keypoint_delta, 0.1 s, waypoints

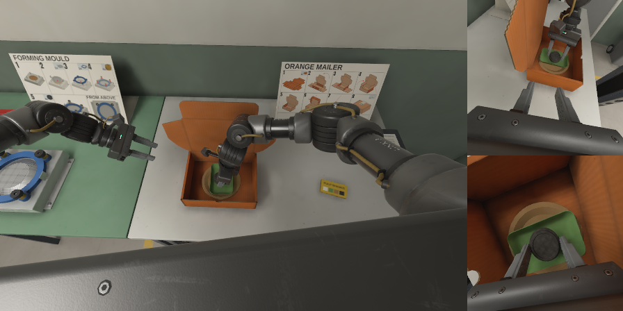R -45 744 329, -21 98 2, 16 1 99, 54. L -278 608 365, 76 64 1, 1 0 -100, 40. Base. Head -7 60. Camera 790, 0 87 50, 100 0 0

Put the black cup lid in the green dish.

R501513499499500507498499498 L501499499499502500499502500 B500500500 E499500
